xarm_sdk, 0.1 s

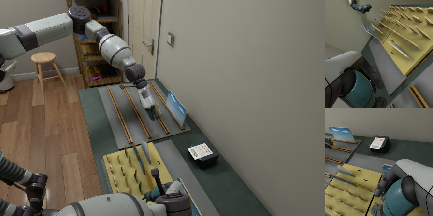R 747 -278 229, -53 39 -75, 82 46 -34, 19, tips 21 38 153, 30 78 154, 6 78 154. L 779 212 165, 38 9 -92, -30 95 -3, 20, tips 22 -38 153, 30 -78 155, 6 -78 155. Base. Camera 685 -618 881, 13 77 -62, 99 -10 9
right.set_servo_cartesian([747.3, -278.1, 229.2, -155.5, -34.0, 104.7])
right.set_gripper_position(139)
right.move_thumb(21.4, 38.1, 153.1)
right.move_index(29.7, 78.1, 154.4)
right.move_middle(6.0, 77.9, 154.3)
left.set_servo_cartesian([778.8, 212.4, 165.5, -178.4, 22.9, -162.1])
left.set_gripper_position(143)
left.move_thumb(21.8, -37.6, 153.0)
left.move_index(30.1, -77.9, 154.7)
left.move_middle(5.9, -78.3, 154.6)
base.move(0.0, 0.0, 0.0)

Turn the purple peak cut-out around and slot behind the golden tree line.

right.set_servo_cartesian([747.4, -278.1, 229.0, -155.5, -33.9, 104.7])
right.set_gripper_position(138)
right.move_thumb(21.5, 38.3, 153.7)
right.move_index(29.7, 77.8, 154.1)
right.move_middle(6.0, 78.3, 155.0)
left.set_servo_cartesian([783.8, 234.3, 165.5, -178.4, 22.9, -150.6])
left.set_gripper_position(145)
left.move_thumb(21.9, -36.7, 152.8)
left.move_index(30.0, -77.9, 154.7)
base.move(0.0, -0.1, 0.0)
